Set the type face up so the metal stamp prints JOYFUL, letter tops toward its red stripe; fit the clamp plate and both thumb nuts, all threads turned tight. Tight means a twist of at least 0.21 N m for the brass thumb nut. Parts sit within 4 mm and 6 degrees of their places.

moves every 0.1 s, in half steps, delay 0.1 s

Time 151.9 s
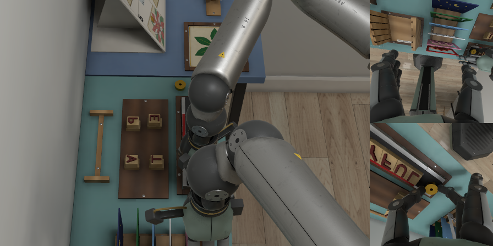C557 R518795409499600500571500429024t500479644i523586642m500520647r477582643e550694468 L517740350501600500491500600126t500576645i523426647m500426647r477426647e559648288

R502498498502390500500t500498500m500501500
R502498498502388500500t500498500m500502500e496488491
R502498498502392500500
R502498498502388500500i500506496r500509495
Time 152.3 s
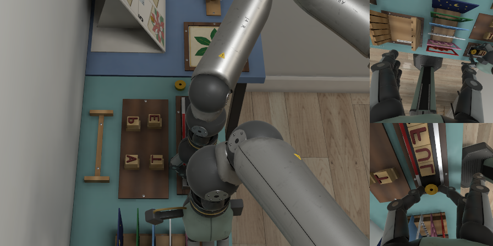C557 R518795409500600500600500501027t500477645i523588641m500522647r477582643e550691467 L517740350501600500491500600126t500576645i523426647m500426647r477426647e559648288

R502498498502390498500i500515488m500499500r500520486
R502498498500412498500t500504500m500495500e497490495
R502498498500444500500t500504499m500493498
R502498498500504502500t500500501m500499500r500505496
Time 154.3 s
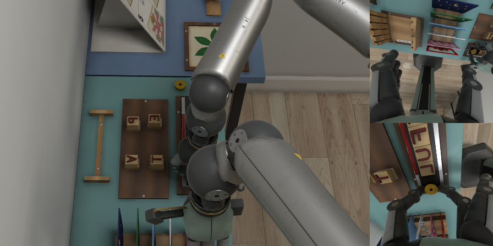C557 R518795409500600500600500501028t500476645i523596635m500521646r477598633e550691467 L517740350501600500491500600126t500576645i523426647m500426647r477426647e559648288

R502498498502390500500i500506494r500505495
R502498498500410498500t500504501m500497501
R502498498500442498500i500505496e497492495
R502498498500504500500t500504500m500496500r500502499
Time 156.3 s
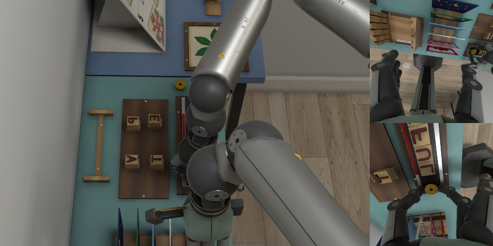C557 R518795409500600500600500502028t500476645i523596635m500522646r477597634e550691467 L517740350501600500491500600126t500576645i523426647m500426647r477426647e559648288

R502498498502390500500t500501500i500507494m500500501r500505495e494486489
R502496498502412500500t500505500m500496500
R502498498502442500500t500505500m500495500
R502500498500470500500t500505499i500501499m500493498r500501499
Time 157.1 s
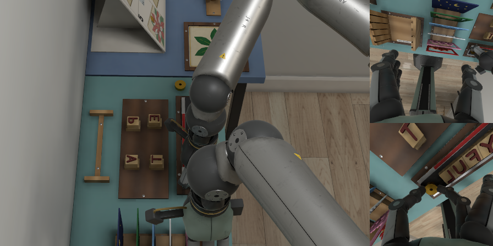C557 R518795409500600500561500580021t500480645i523599632m500518646r477599632e550689467 L517740350501600500491500600126t500576645i523426647m500426647r477426647e559648288

R502496498500534500500t500510497i500494505m500486495r500494505
R502496498500578500500t500509497i500493505m500487495r500493505
R500498498500602500500i500493504m500488496r500493504
R500498498500610500500t500508497i500496502r500493504e498510502
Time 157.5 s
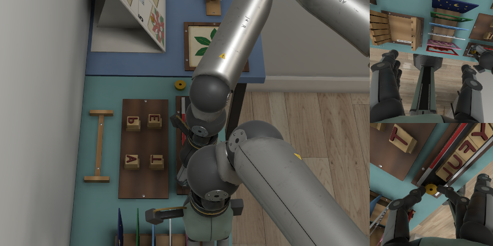C557 R518795409500600500580500560021t500480645i523592638m500518646r477592637e550690467 L517740350501600500491500600126t500576645i523426647m500426647r477426647e559648288

R502496498500610502500i500495503m500489496r500493504
R502496498500610502500i500494503r500493504e500508502
R502496498498610500500i500494503r500493504
R502496498498610500500t500507498i500497502m500490497
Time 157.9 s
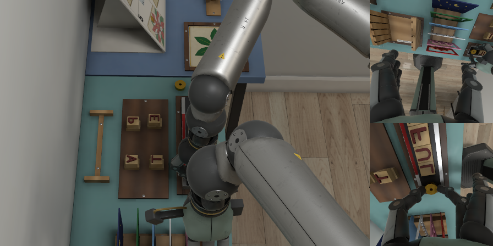C557 R518795409500600500598500481021t500480645i523585642m500518646r477584642e550692467 L517740350501600500491500600126t500576645i523426647m500426647r477426647e559648288

R502498498500588502500t500503499i500501500m500496499r500500499e500506502
R502498500500556502500t500499500i500503498m500501500r500504498
R502498498500498500500
R502498498502434498500t500499500i500502499
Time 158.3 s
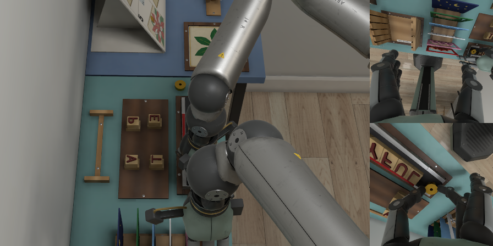C557 R518795409499600500567500426023t500479645i523583643m500520647r477581643e550694468 L517740350501600500491500600126t500576645i523426647m500426647r477426647e559648288

R502498498502398498500t500499500m500500499e495488493
R502498498502390500500t500498500m500502500
R502498498500390500500t500497500m500502500
R502498498500390500500i500501499m500502500r500501499e497486493
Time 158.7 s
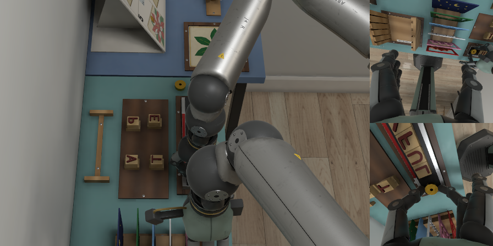C557 R518795409500600500598500481027t500477645i523585642m500521646r477584642e550692467 L517740350501600500491500600126t500576645i523426647m500426647r477426647e559648288

R502498498502390500500i500509494r500509494
R502498498502390500500t500501500i500517487m500499500r500518487
R502498498502412498500t500505500m500495500
R502498498500444500500t500503499i500509493m500496499
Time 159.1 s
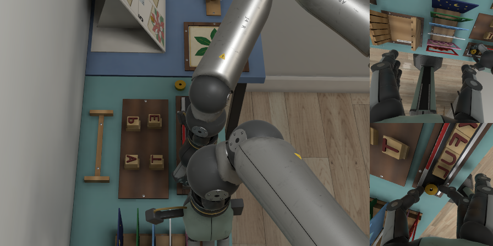C557 R518795409500600500580500560030t500475645i523593637m500523646r477592637e549690467 L517740350501600500491500600126t500576645i523426647m500426647r477426647e559648288

R502498498500504500500t500501500i500504497m500499500
R502498498500568500500t500503500e498504500
R502498498500602502500t500504499i500499501m500495499
R502498498500608502500t500508498i500496503m500489497r500496503
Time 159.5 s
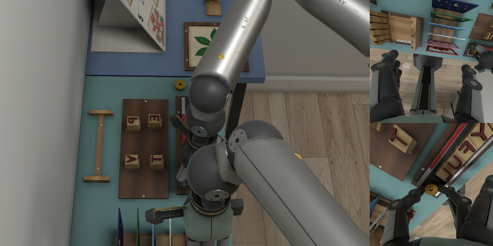C557 R518795409500600500580500559025t500478645i523603629m500520646r477602630e549690466 L517740350501600500491500600126t500576645i523426647m500426647r477426647e559648288

R502498498498610500500t500510496i500493506m500483494r500494505e500512502
R500498498498612500500t500510496i500494505r500494505
R500496498500610502500t500511496i500494505m500484494r500494505
R502496498500610502500t500509497i500495504m500486495r500494504e498508498
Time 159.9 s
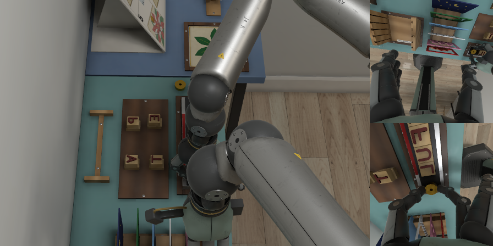C557 R518795409500600500598500482022t500479644i523597634m500519646r477597633e550692467 L517740350501600500491500600126t500576645i523426647m500426647r477426647e559648288

R502496498500590502500t500504499i500499501m500493498r500499500
R502496498500558500500t500499500i500503497m500500501r500504497
R502498498500496500500m500501500
R502498498500434500500t500499500r500503498
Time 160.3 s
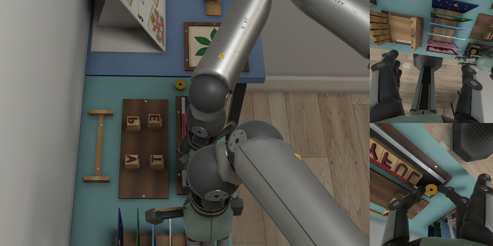C557 R518795409500600500567500426024t500478645i523595636m500520647r477594635e550694468 L517740350501600500491500600126t500576645i523426647m500426647r477426647e559648288

R502498498502400500500i500504497m500501499e497488495
R502498498502390500500t500498500i500503498m500502500
R502498498502388498500t500498500i500504497m500502500
R502498498502390498500t500498500e497486495
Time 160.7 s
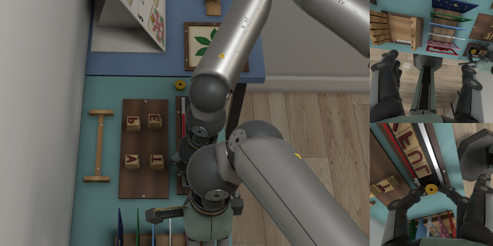C557 R518795409500600500598500481027t500477645i523595636m500522647r477597634e550692467 L517740350501600500491500600126t500576645i523426647m500426647r477426647e559648288

R500498498500392500500i500502498m500501500r500501499
R502498498500392500500t500501500i500506495m500499500r500506496
R502498498502410500500t500505500m500496500
R502498498502444500500t500503499i500505495m500496499r500503497e495490493
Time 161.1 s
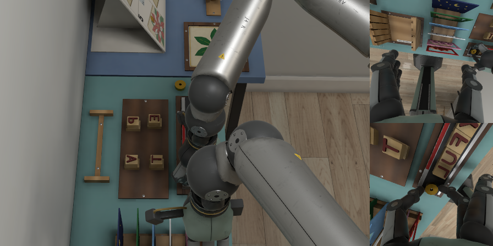C557 R518795409500600500580500559029t500475645i523597634m500522647r477599632e550690467 L517740350501600500491500600126t500576645i523426647m500426647r477426647e559648288

R502498498500502500500t500501500i500503497m500499500r500502499
R502498498498566500500t500501500m500499500
R502498498498602500500t500505499i500502498m500493498r500499501
R502498498500610500500t500509497i500499501m500486495r500494505e498508500
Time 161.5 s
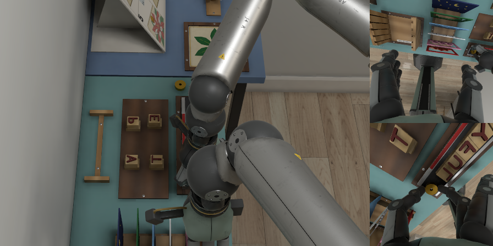C557 R518795409500600500580500560026t500478645i523599632m500521647r477603629e549690467 L517740350501600500491500600126t500576645i523426647m500426647r477426647e559648288

R502498498500610502500t500511496i500495504m500483494r500494505
R502496498500608502500i500494505r500494505
R502496498500608500500t500510497i500494505r500494505
R500496498500610500500t500509497i500495503m500487495r500494504e498508502
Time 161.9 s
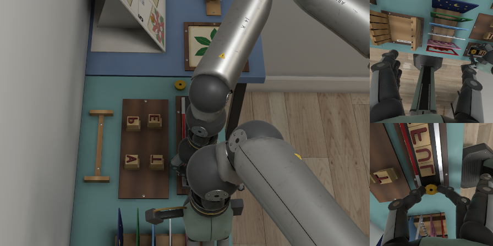C557 R518795409500600500598500481021t500480644i523595636m500518646r477597634e550692468 L517740350501600500491500600126t500576645i523426647m500426647r477426647e559648288

R500498498500590502500t500504499i500499500m500494498r500499500
R502498498500558502500t500499500i500504497m500499500r500504497
R502496498500496500500i500505497m500501500
R502496498500434500500t500499500e499490496
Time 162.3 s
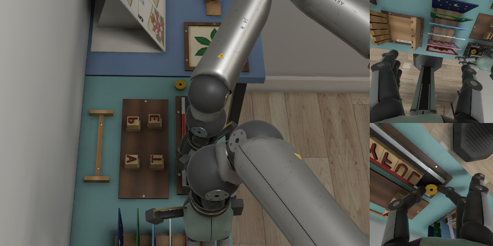C557 R518795409500600501567501426023t500479645i523589640m500519646r477594636e550694468 L517740350501600500491500600126t500576645i523426647m500426647r477426647e559648288

R502498498500400500500t500499500i500504497
R502498498502392498500t500498500m500501500
R502498498502392498500e494486491
R502498498502390500500i500502498
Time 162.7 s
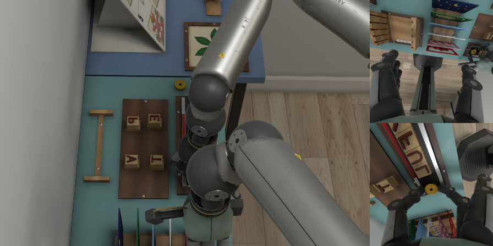C557 R518795409500600500598500481026t500477645i523594636m500521646r477598634e550692467 L517740350501600500491500600126t500576645i523426647m500426647r477426647e559648288

R502498498500388500500t500499500i500505496m500502500r500503498
R502498498500390500500t500501500i500508493m500499500r500505496
R502498498500412500500t500504500m500496500r500504496e497488493
R502498498502442500500t500503499m500495499r500502498
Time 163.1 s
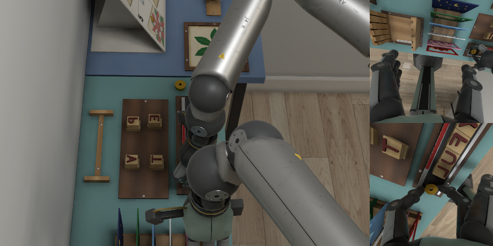C557 R518795409500600500581500559029t500476645i523600632m500522646r477600631e550690467 L517740350501600500491500600126t500576645i523426647m500426647r477426647e559648288

R502498498502470500500t500500501m500500501
R502498498500488500500t500501500m500497499
Rt500506498i500501499m500491497r500501499
Rt500510496i500498502m500485494r500497502
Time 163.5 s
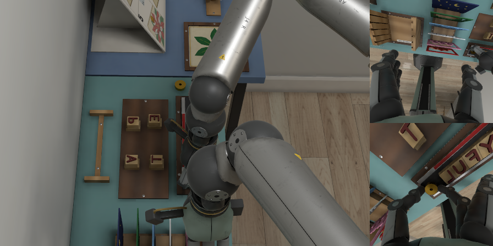C557 R518795409500600500560500580026t500477645i523600632m500520647r477600632e549688466 L517740350501600500491500600126t500576645i523426647m500426647r477426647e559648288

R502498498500502500500t500511496i500495504m500484494r500494505
R502498498500534500500i500493505r500494505
R502496498500578502500i500494505r500496503
R502496498500604502500i500494504r500497502
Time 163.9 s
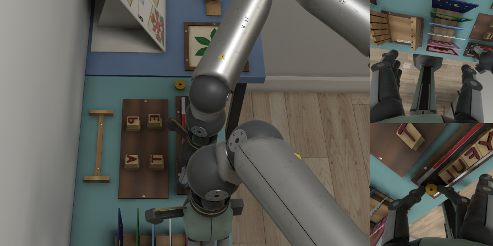C557 R518795409500600500568500573022t500479644i523594636m500518646r477593637e549689466 L517740350501600500491500600126t500576645i523426647m500426647r477426647e559648288

R502496498500612500500i500494504r500497502e496508497
R500496498500610500500
R500496498500610502500i500496502r500498501
R502496498498610502500
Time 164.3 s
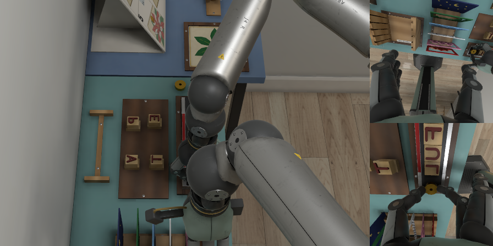C557 R518795409500600501600500502022t500479644i523588641m500518646r477590639e549691467 L517740350501600500491500600126t500576645i523426647m500426647r477426647e559648288

R502496500498610502500t500509497i500498501m500487495r500498501e502508502
R502498500500588500500t500504499i500501500m500494498r500501500
R502498498500556500500t500499500i500502499m500499500
R502498498500498500500m500501500
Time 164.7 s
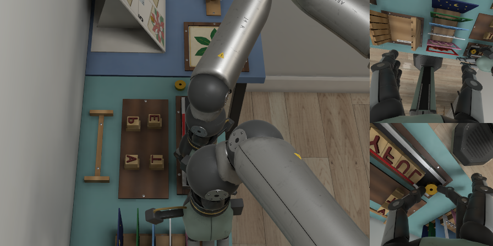C557 R518795409500600500573500432022t500479644i523586642m500519646r477588640e550694468 L517740350501600500491500600126t500576645i523426647m500426647r477426647e559648288

R502498498500434500500t500499500
R502498498502400500500t500499500m500501500e497488495
R502498498502392500500t500499500m500501500
R502496498502390500500t500499500
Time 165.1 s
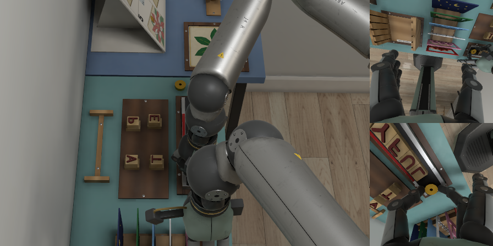C557 R518795409500600500592500461026t500477645i523587641m500521646r477589640e550693468 L517740350501600500491500600126t500576645i523426647m500426647r477426647e559648288

R502498498502390500500i500501500r500501499e496486491
R502498498500392500500t500499500i500508495m500501500r500507495
R502498498500392498500i500515488m500499500r500514489
R502498498502412498500t500504500m500496500
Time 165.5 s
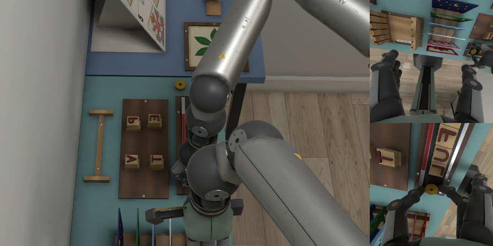C557 R518795409500600500591500542028t500476645i523590640m500522646r477591639e550690467 L517740350501600500491500600126t500576645i523426647m500426647r477426647e559648288

R502498498502442500500t500503500i500508493m500496499r500507494
R502498498500494502500t500499500i500506495m500500501e499494496
R502498498498546502500t500501499m500497499
R502498498498572500500t500505498i500502498m500491497r500499501
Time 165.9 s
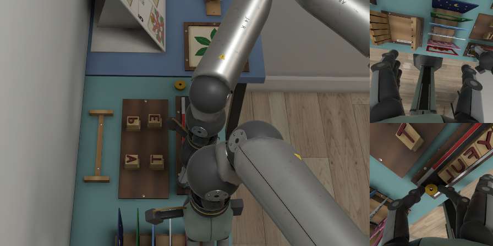C557 R518795409500600500567500574025t500478645i523599633m500520647r477602630e549689466 L517740350501600500491500600126t500576645i523426647m500426647r477426647e559648288

R502498498500580500500t500510497i500496503m500485494r500495504
R500498498500582500500t500510497i500493506m500485494r500492506
R500498498500580500500t500508498i500495504m500487496r500494505
R502498498500566500500t500503499i500499500m500494498r500501499e498506500
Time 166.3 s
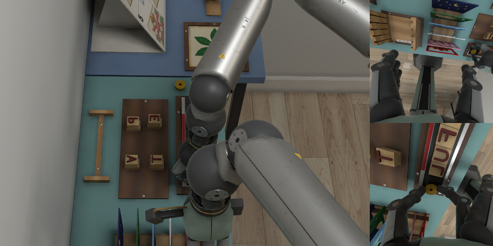C557 R518795409500600500597500526021t500479644i523598633m500518646r477597634e550691467 L517740350501600500491500600126t500576645i523426647m500426647r477426647e559648288

R502496498500546502500t500499500i500503497m500501500r500505496
R502498498500504500500t500499500i500504497
R502498498500454500500t500499500
R502498498502428500500t500498500i500504497m500501500e497488495
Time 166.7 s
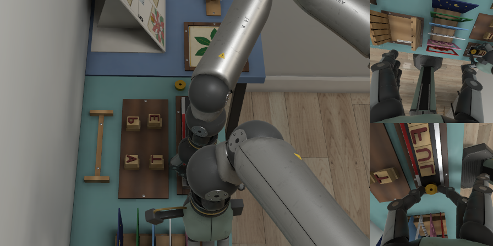C557 R518795409500600500600500495024t500478644i523595636m500520646r477599632e550692468 L517740350501600500491500600126t500576645i523426647m500426647r477426647e559648288

R502498498502420500500i500504497
R502498498500420500500
R502498498500422500500t500499500
R502498498502434500500t500500499
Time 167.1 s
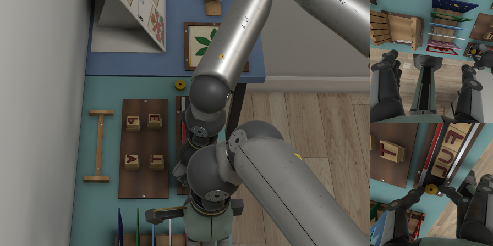C557 R518795409500600500586500550027t500476644i523598633m500521646r477600631e550690467 L517740350501600500491500600126t500576645i523426647m500426647r477426647e559648288

R502498498502452500500t500500501i500503497m500501500r500501499e495492493
R502498498500472500500i500504497m500502500r500502498
Rt500499501
Ri500504497
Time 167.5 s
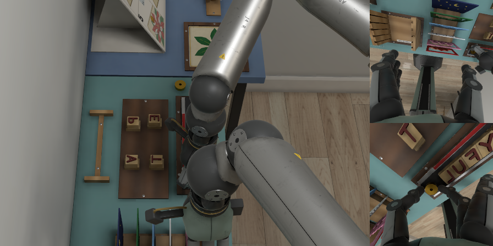C557 R518795409500600500561500579028t500476645i523599632m500522646r477601630e549689466 L517740350501600500491500600126t500576645i523426647m500426647r477426647e559648288

hold
Rt500499500
hold
hold
Ri500502498
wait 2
R502500498
hold
Rt500503500i500502498m500498500
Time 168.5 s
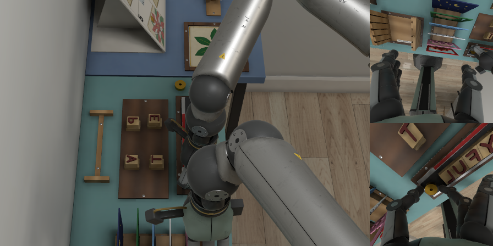C557 R518795409500600500561500579031t500475645i523601631m500523646r477602629e550689467 L517740350501600500491500600126t500576645i523426647m500426647r477426647e559648288

Rt500505500m500496501
Rt500505500
Rt500505500m500496500
Rt500500499m500495500
Rt500507497i500501499m500490496r500499501
Rt500516494i500499501m500476490r500495504
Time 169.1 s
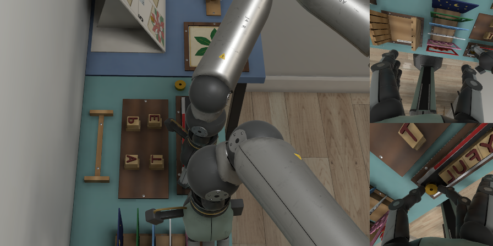C557 R518795409500600500561500579024t500478645i523600631m500520647r477602629e549689466 L517740350501600500491500600126t500576645i523426647m500426647r477426647e559648288

Rt500525489i500496504m500466482r500494505
R502498498500508500500t500525489i500494505m500466482r500494505
R502498498500534500500i500493505r500494505
R502498500500558500500i500494505m500466481r500493505
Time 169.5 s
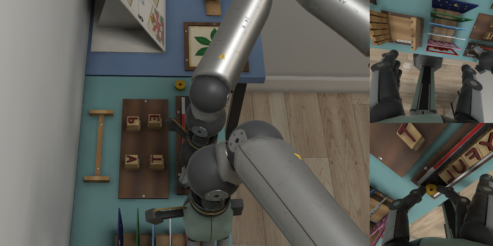C557 R518795409500600500566500576020t500481644i523595635m500518646r477596634e549689467 L517740350501600500491500600126t500576645i523426647m500426647r477426647e559648288

R502498500500568500500i500495504r500493505e500504502
R502498500500568500500i500494504r500493504
R502498498500568500500i500497502r500493504
R502498498500570500500i500499500r500493504
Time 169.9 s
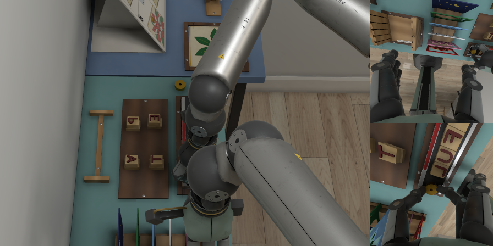C557 R518795409500600500594500535020t500481644i523587641m500518646r477588640e550691467 L517740350501600500491500600126t500576645i523426647m500426647r477426647e559648288

R502498500500570500500r500493504
R502498500500570502500e498502498
R502498498500568502500
R502498498500568500500
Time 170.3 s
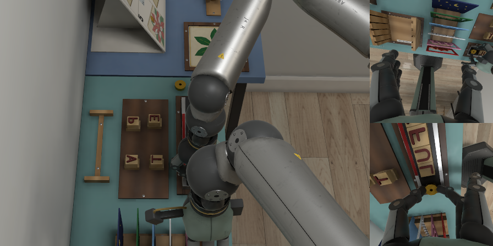C557 R518795409500600500599500483020t500481644i523584643m500518646r477581644e550692468 L517740350501600500491500600126t500576645i523426647m500426647r477426647e559648288

R502498498500570500500
R502498498500564500500
R502498498500546500500
R502498498500532502500
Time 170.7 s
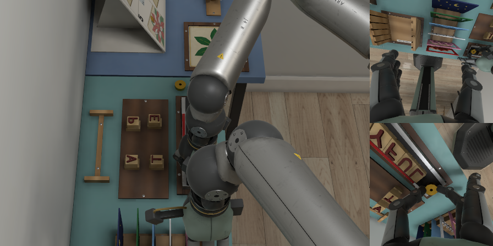C557 R518795409500600501580500440020t500480644i523584643m500518646r477580644e550694468 L517740350501600500491500600126t500576645i523426647m500426647r477426647e559648288

R502498500500524502500
R502498498500494500500
hold
hold
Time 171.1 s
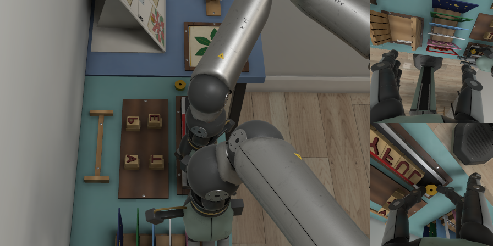C557 R518795409500600500577500436020t500480644i523584643m500518646r477580644e550694468 L517740350501600500491500600126t500576645i523426647m500426647r477426647e559648288

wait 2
Rt500516494i500503498m500476490r500499500
Rt500504499i500501500m500494499r500499500
Rt500499500m500500501r500501500
Rm500501500r500501500
Rt500500499
Rt500500499i500499501m500501499
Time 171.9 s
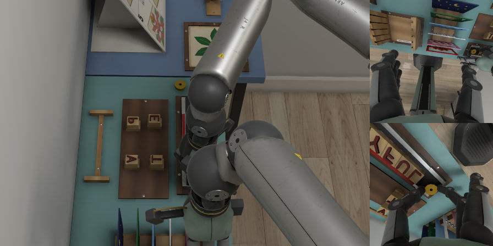C557 R518795409500600500577500436024t500478645i523584643m500520646r477580644e550694468 L517740350501600500491500600126t500576645i523426647m500426647r477426647e559648288

Rt500497500i500503498m500504500r500504498
Rt500496500m500505500
Rt500496500
Rt500498500m500504500
R502490500t500498500i500507496m500504500r500504498
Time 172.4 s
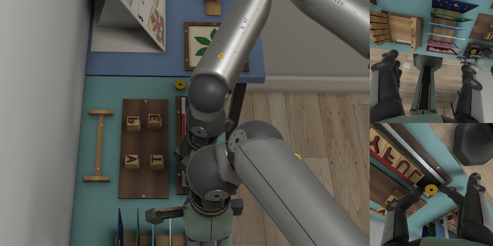C557 R518795409500600500577500436031t500475644i523583644m500523646r477584643e550694468 L517740350501600500491500600126t500576645i523426647m500426647r477426647e559648288

R500466508t500498500i500509494m500505500r500510493e507474503
R499450526500494500500t500497500i500513491m500503500r500513490e521458516
R494460562500480500500i500509494m500501501r500513491e539470532
R489476596500468498500i500512491m500499501r500510493
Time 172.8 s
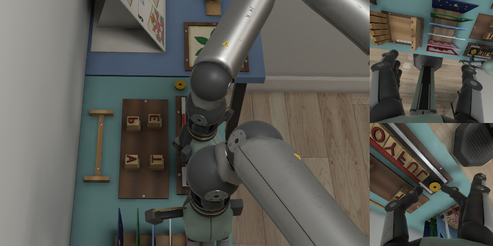C557 R518788413500600500580500440038t500472645i523592638m500528646r477594636e552690470 L517740350501600500491500600126t500576645i523426647m500426647r477426647e559648288

R487490608500458498500
R487496609500450500500r500502498
R487498609502446500500i500504497r500501499
R487498608502444498500r500503497
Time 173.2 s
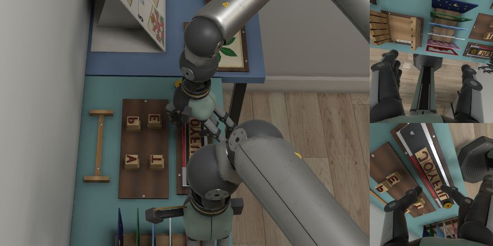C557 R515786438501600499595499469038t500471645i523601631m500527647r477600632e566690481 L517740350501600500491500600126t500576645i523426647m500426647r477426647e559648288

R485498607502444498500e533502521
R487498608502448500500i500501499e531502518
R487498606500456500500i500502498e524514515
R489504600502466500500e515512509
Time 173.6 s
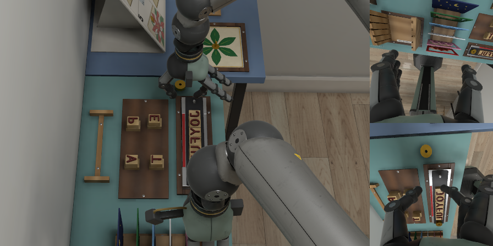C557 R512786462501600500600499508038t500471645i523601631m500527647r477600631e575692487 L517740350501600500491500600126t500576645i523426647m500426647r477426647e559648288

R492516574502478500500
R493520546
R499512518502498500500
hold
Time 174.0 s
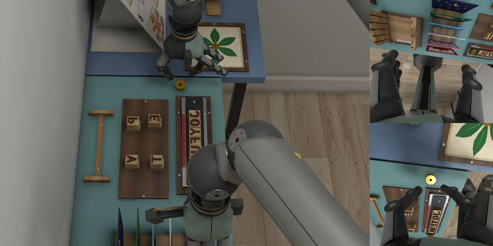C557 R510790476502600500598498521038t500471645i523601631m500527647r477600631e577694489 L517740350501600500491500600126t500576645i523426647m500426647r477426647e559648288

hold
hold
R500510498
R500524500
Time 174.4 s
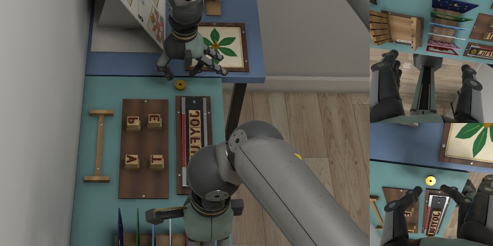C557 R510790476502600500598498522038t500471645i523601631m500527647r477600631e577694489 L517740350501600500491500600126t500576645i523426647m500426647r477426647e559648288

R500530500
R500528498
R502526498500500502500
R502520498
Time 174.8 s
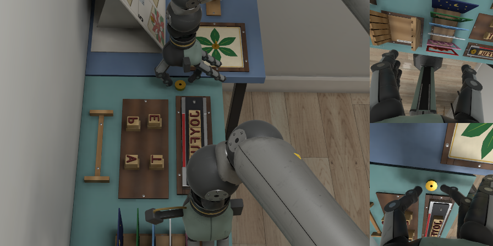C557 R509797477502600500598498522038t500471645i523601631m500527647r477600631e575696488 L517740350501600500491500600126t500576645i523426647m500426647r477426647e559648288

R504514499
R502508498t500501501i500502498m500498500r500502498
Rt500504501m500495500
Rt500504500m500495500
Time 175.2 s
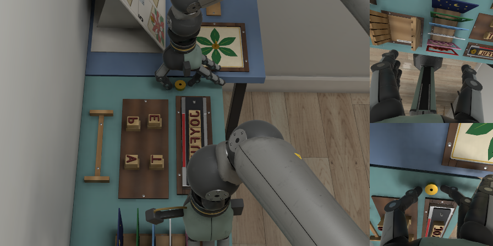C557 R509800477501600500598499522037t500472645i523601631m500526647r477600632e575697488 L517740350501600500491500600126t500576645i523426647m500426647r477426647e559648288

Rt500506500m500495500
Rt500506500m500496500r500503497
Rt500505499i500502498m500493498
Rt500514495i500499500m500479492r500500499
